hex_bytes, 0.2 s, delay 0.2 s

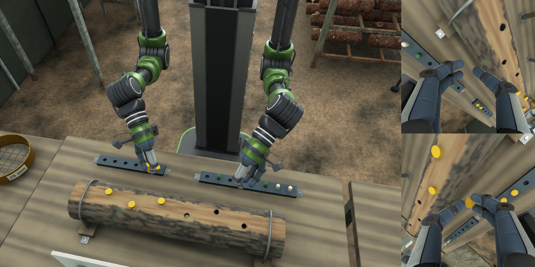R -165 778 500, 8 95 -31, -52 31 79, 11, tips 0 -14 145, 12 13 147, -12 15 147. L 114 782 446, -17 94 -28, -75 -31 -58, 16, tips 0 17 145, 12 -16 146, -12 -16 147. Base. Camera 945, -1 78 63, 100 2 0

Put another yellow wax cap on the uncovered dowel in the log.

7E45D087B7757C9784FFF80080C8018008008008008008008735CB87A7FD7E0774E0C800800800800800800800800800800800800
